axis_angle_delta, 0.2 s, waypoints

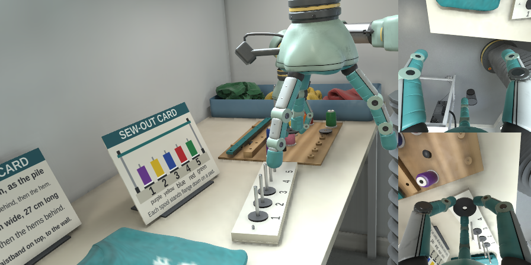R 382 -327 124, 0 0 -100, -14 99 0, 39, tips 0 -27 146, 24 13 146, -25 14 146. L 554 318 321, 0 0 -100, 0 -100 0, 142, tips 0 82 147, 71 -41 147, -71 -41 147. Camera 753 822 506, -9 -95 -29, -99 12 -11

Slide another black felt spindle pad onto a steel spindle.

right position: 4.3 5.0 2.2; rotation: 0.74 -0.64 0.22 0.2; gripper: 2.4; thumb: 0.0 0.5 -0.2; index: -0.7 -0.3 -0.2; middle: 0.8 -0.4 -0.3
left position: 0.0 0.0 0.0; rotation: -0.58 0.16 0.80 0.1
